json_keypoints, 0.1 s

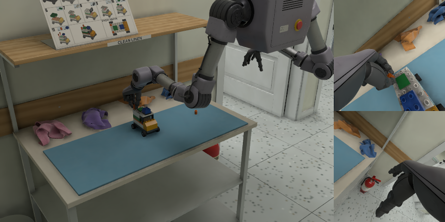R 330 -310 238, 0 0 -100, 100 0 0, 96, tips 15 -12 123, 26 105 124, 5 106 125, -16 106 122, -40 102 103. L 502 361 133, -1 0 -100, -100 3 1, 9, tips 15 -35 124, 21 -58 125, 5 -59 125, -12 -43 56, -27 -38 53. Base. Camera -940 1237 935, 72 -54 -44, -60 -80 -1
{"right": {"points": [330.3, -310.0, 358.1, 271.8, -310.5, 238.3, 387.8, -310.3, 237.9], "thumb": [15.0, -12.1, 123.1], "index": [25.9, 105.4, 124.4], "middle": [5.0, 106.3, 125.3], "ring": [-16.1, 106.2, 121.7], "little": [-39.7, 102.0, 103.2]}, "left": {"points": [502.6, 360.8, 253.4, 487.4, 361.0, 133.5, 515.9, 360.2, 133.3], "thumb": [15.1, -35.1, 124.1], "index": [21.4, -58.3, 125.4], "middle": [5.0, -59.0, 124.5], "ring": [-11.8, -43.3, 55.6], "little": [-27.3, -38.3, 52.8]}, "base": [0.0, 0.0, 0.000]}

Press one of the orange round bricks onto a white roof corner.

{"left": {"points": [501.2, 360.4, 250.4, 490.3, 360.4, 130.5, 510.3, 359.9, 130.3], "thumb": [16.2, -42.7, 121.9], "index": [21.4, -52.4, 123.5], "middle": [5.0, -55.9, 122.9], "ring": [-11.6, -43.3, 55.6], "little": [-27.5, -38.2, 52.8]}, "base": [0.0, 0.2, 0.000]}
